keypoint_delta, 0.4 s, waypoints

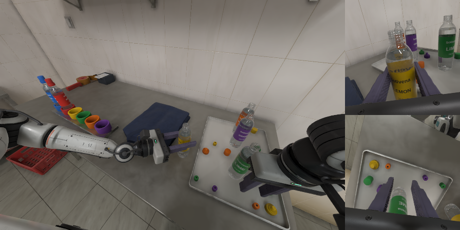R 237 384 119, 1 100 10, -97 -1 22, 43. L 73 395 314, 92 17 36, 36 0 -93, 51. Base. Head 14 40. Camera 504, 0 64 76, 100 0 0

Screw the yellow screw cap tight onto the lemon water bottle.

R583550487497501471501502485 L500500500498500505502500496 B500500500 E501500
